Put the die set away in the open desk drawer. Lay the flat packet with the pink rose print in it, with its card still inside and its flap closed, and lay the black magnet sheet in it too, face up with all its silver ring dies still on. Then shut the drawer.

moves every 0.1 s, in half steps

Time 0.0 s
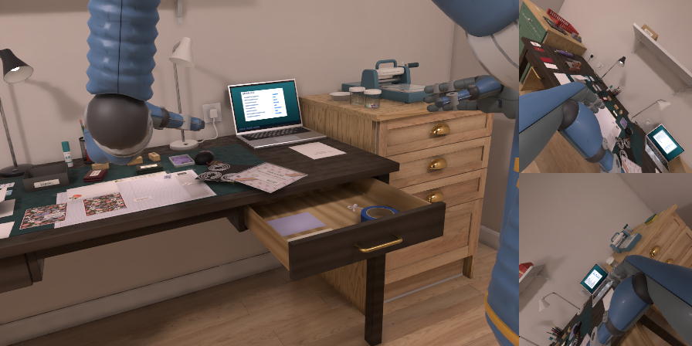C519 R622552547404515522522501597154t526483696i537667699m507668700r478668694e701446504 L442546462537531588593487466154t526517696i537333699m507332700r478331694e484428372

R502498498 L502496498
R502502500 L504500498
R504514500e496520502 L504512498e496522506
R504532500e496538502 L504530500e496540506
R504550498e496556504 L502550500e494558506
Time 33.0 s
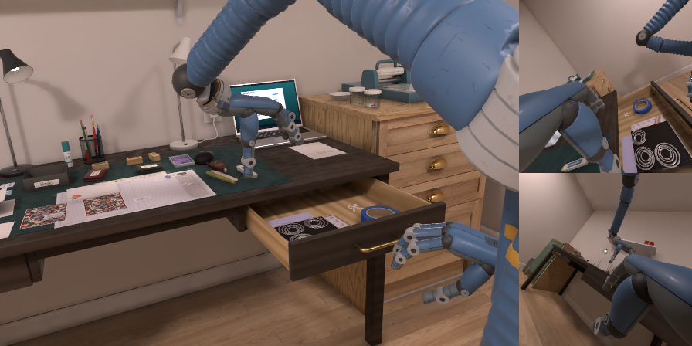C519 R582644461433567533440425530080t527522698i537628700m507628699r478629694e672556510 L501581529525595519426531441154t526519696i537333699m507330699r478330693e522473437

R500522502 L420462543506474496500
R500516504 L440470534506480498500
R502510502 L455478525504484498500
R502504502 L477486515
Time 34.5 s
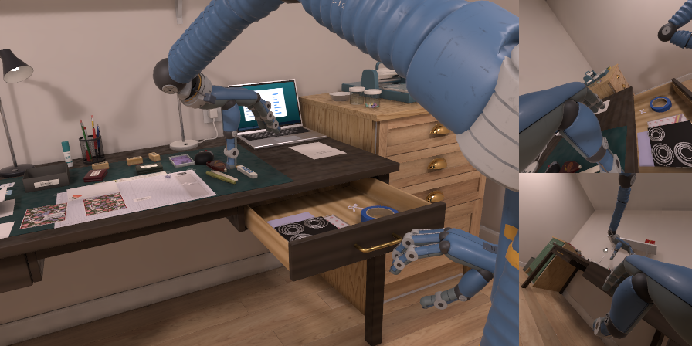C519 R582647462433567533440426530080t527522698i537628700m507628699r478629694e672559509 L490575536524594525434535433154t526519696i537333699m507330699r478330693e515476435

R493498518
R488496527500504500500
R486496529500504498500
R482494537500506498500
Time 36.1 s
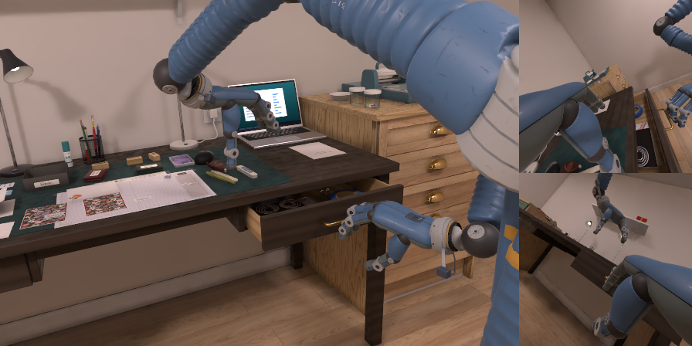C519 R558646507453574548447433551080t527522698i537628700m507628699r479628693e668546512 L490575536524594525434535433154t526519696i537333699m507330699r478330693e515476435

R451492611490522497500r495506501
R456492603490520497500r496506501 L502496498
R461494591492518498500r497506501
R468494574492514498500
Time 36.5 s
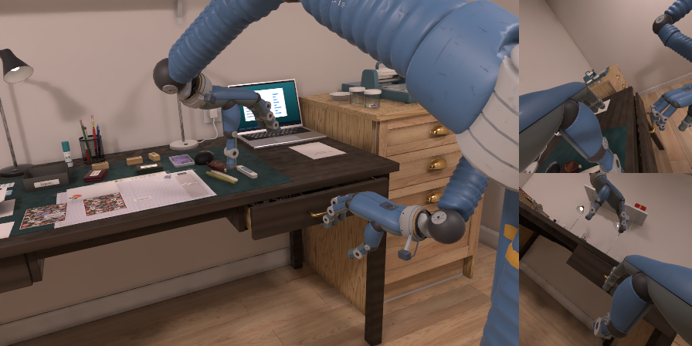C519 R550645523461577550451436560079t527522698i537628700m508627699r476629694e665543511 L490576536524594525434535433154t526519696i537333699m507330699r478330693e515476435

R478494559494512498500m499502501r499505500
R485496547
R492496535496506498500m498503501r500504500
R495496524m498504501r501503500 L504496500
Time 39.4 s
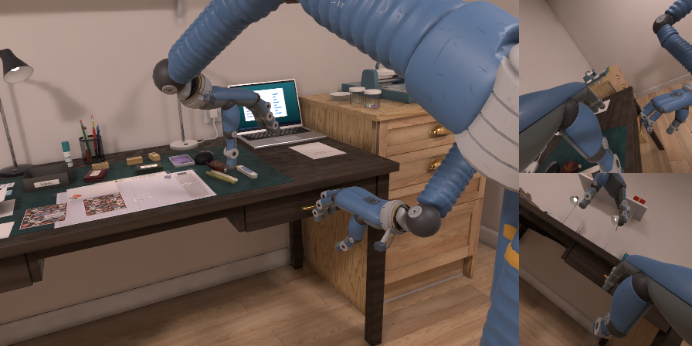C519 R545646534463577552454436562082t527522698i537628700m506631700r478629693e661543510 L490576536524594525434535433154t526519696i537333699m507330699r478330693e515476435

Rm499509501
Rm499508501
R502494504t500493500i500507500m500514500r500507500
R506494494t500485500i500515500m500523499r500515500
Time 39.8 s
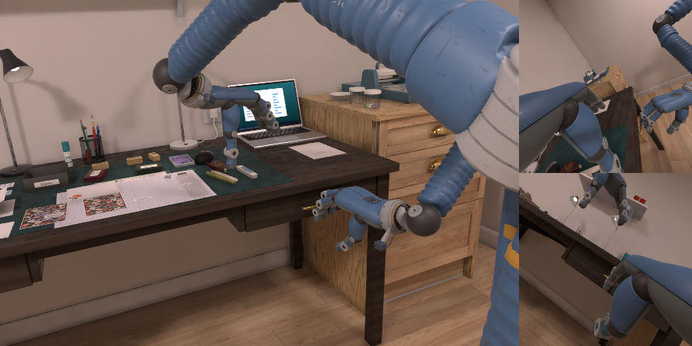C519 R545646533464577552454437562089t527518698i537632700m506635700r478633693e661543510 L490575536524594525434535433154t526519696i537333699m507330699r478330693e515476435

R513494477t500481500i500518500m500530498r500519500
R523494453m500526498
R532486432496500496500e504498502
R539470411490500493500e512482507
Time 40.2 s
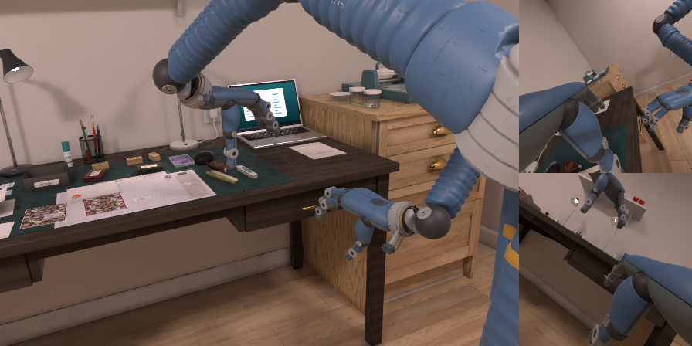C519 R549644525464578551454438563128t527502698i537647700m506665698r478649693e662543510 L490576536524594525434535433154t526519696i537333699m507330699r478330693e515476435

R540454405483500487500i500501500m501489501
R535442414479500483500m501484502
R530442430479500481500m501485501
R523448449481500485500
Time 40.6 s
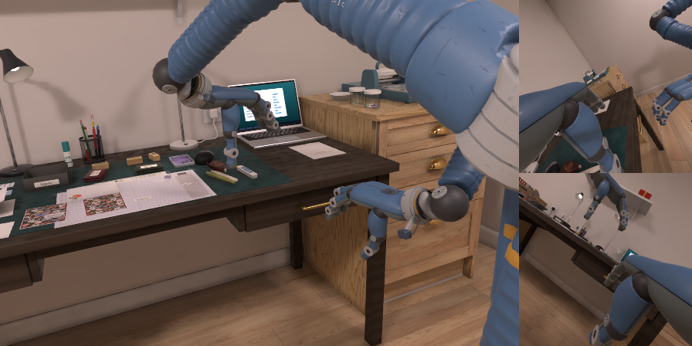C519 R555636511471586542450449570121t527501698i537648700m507649699r478649693e664534512 L490575536524594525434535433154t526519696i537333699m507330699r478330693e515476435

R518462463485498489500
R511476477
hold
hold
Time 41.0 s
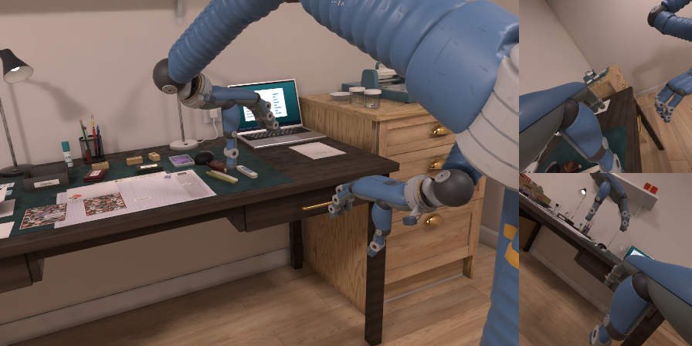C519 R556633507474589537447455572121t527501698i537648700m507648699r478649693e666528513 L490576536524594525434535433154t526519696i537333699m507330699r478330693e515476435

hold
hold
hold
hold
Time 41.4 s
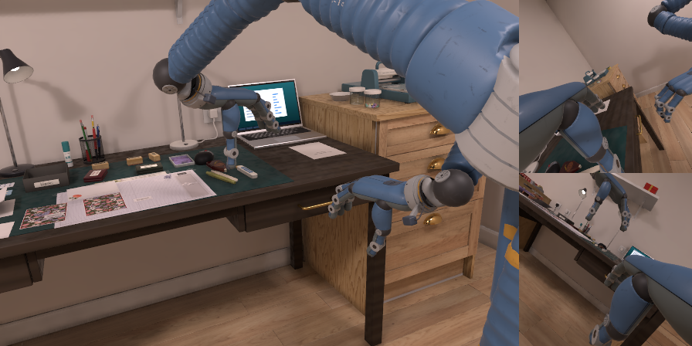C519 R556633507474589537447455572121t527501698i537648700m507648699r478649693e666528513 L490575536524594525434535433154t526519696i537333699m507330699r478330693e515476435

hold
hold
hold
hold
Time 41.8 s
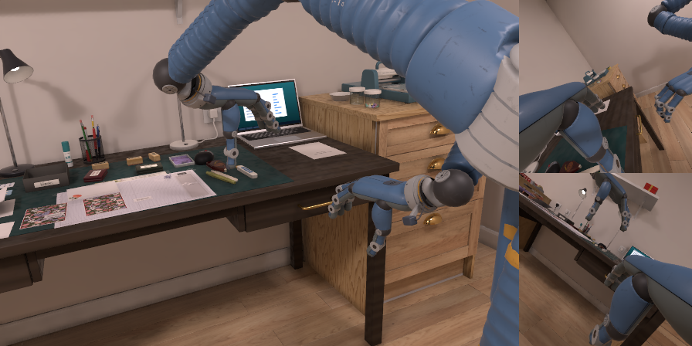C519 R556633507474589537447455572121t527501698i537648700m507648699r478649693e666528513 L490575536524594525434535433154t526519696i537333699m507330699r478330693e515476435

done
